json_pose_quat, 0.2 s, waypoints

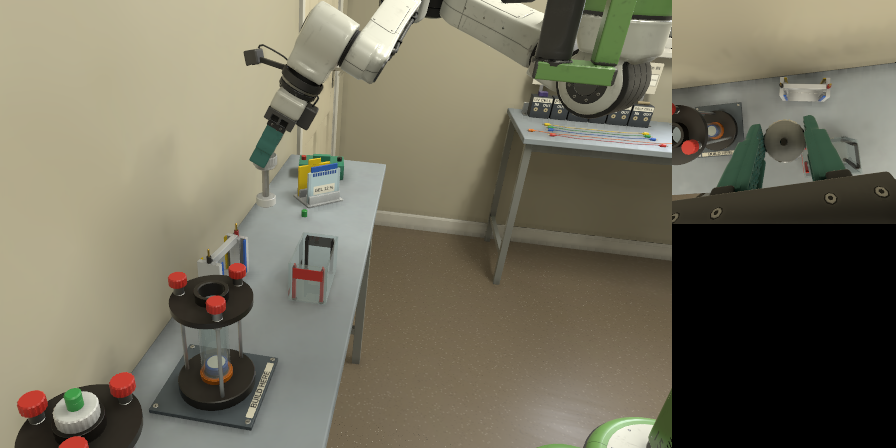R 862 159 319, 45 7 -89, 16 -99 0, 41. Base. Camera 546 929 619, 20 -86 -46, -97 -25 5
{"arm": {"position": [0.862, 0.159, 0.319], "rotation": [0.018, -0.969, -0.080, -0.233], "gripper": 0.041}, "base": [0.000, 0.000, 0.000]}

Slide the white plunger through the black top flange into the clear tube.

{"arm": {"position": [0.863, 0.212, 0.324], "rotation": [0.017, -0.969, -0.071, -0.237], "gripper": 0.035}}
